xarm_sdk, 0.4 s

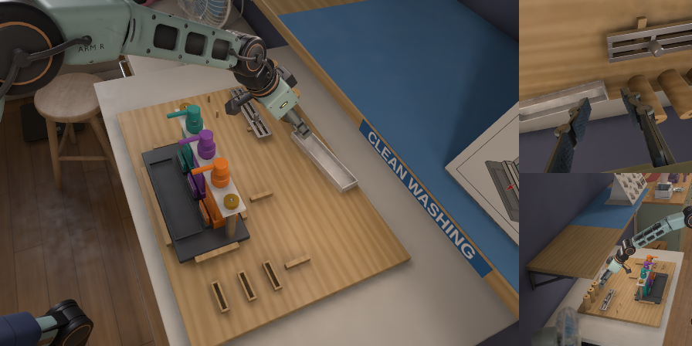R 787 -29 68, 56 -12 -82, 21 98 0, 55. Base. Camera 250 -398 671, 48 41 -78, 72 -69 8
arm.set_servo_cartesian([787.1, -29.4, 68.2, 179.9, 34.7, 168.0])
arm.set_gripper_position(337)
base.move(0.0, 0.0, 0.0)

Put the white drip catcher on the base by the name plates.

arm.set_servo_cartesian([801.3, -31.0, 48.1, 180.0, 35.3, 168.4])
arm.set_gripper_position(152)
